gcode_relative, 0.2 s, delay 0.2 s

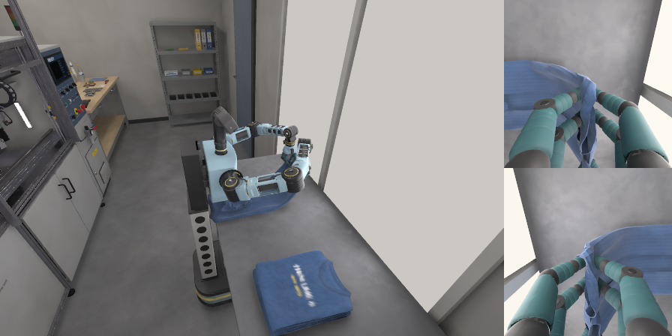R 507 -77 1003, 4 0 -100, -100 0 -4, 1, tips 18 -6 131, 19 11 131, -19 14 130, -19 -3 131. L 499 86 1004, 5 0 -100, 100 0 5, 1, tips 18 7 131, 19 -10 131, -19 -6 132, -19 11 131. Base. Camera -75 -1068 1810, 23 80 -56, 96 -27 1

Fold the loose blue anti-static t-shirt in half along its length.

T1 G91 G1 X-9.9 Y-0.3 Z8.1 A-0.3 B-0.9 C-0.1 S0.0
T2 G91 G1 X-9.6 Y-0.2 Z8.0 A-0.2 B-0.8 C0.0 S0.0
